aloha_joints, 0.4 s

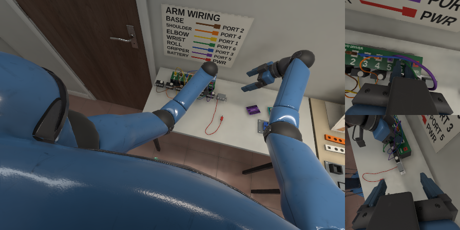R joints 3 46 58 34 -101 -83, 688 -125 198, 3 54 -84, 100 -5 0, 94. L joints -16 30 68 -13 -71 26, 703 82 98, 49 7 -87, 14 -99 0, 12. Torso joints 732. Camera 88 24 817, 41 17 -90, 39 -92 0
[-0.286, 0.528, 1.192, -0.223, -1.246, 0.447, 0.13, 0.050, 0.796, 1.006, 0.589, -1.765, -1.444, 1.00, 0.732]

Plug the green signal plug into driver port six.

[-0.285, 0.525, 1.172, -0.225, -1.225, 0.451, 0.00, 0.050, 0.796, 1.006, 0.589, -1.765, -1.444, 1.00, 0.732]
